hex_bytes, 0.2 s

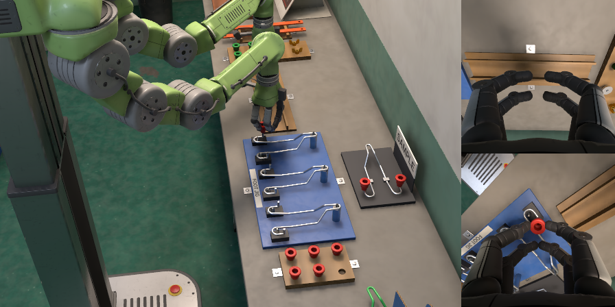R 57 1102 1416, 0 100 0, 49 0 87, 20, tips 18 -18 146, 18 18 146, -18 7 142, -18 -7 142. L 55 1071 1668, 0 100 0, -10 0 100, 16, tips 19 16 130, 18 -16 131, -18 -16 131, -18 16 131. Base. Camera 1179, -3 65 76, 100 4 0

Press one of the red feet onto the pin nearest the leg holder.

802804843800800800F3B800800800800800800800800800800800800800800800800800800DFA800800800800800800800800800800800800800800800
